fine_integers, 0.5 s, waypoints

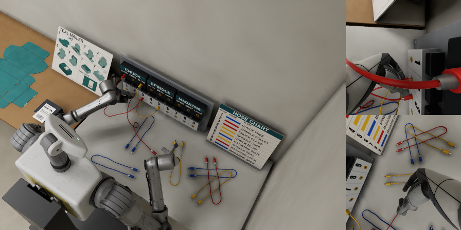R 513 -220 130, 48 69 -54, 18 -68 -71, 11, tips 16 31 122, 18 70 123, 7 47 80, -11 43 71. L 739 171 73, 62 -67 -40, 6 -47 88, 0, tips 18 -39 122, 19 -61 123, 7 -49 67, -11 -47 60. Base. Camera -204 -547 1715, 49 23 -84, 52 -85 8
51334,-22028,13005,-22260,435,-6704,1128,1648,3113,12217,1802,7031,12323,661,4691,7996,-1071,4316,7116,73934,17059,7307,19857,4741,6599,0,1774,-3880,12204,1903,-6114,12308,704,-4861,6736,-1065,-4679,5993,0,0,0

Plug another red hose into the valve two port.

51345,-22037,12997,-22268,437,-6698,1115,1631,3111,12222,1808,7021,12318,652,4710,8026,-1073,4355,7060,75222,17403,7450,19871,4775,6587,0,2178,-6909,10615,2549,-3443,10421,701,-4864,6729,-1063,-4616,6024,1,-8,1
